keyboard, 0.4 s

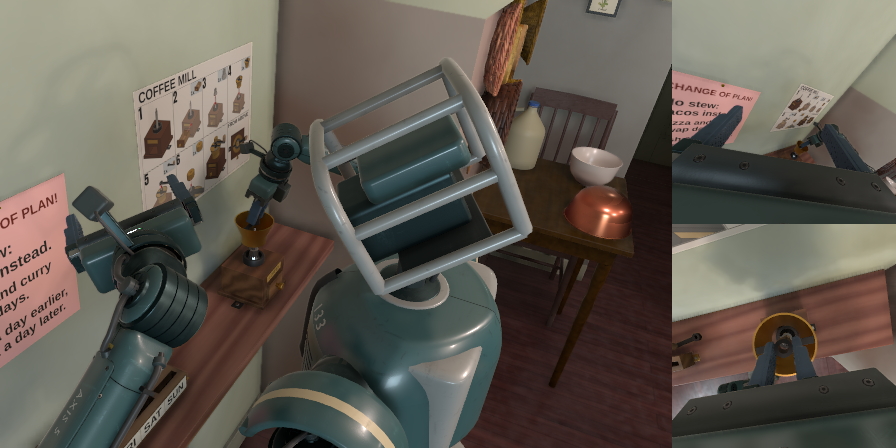R -111 689 1108, -28 95 11, 37 0 93, 23. L -211 363 580, -44 7 90, 85 -29 44, 110. Base. Camera 901, 6 53 85, 99 -10 0

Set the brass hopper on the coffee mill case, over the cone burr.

R> d1 f9 l1 x13
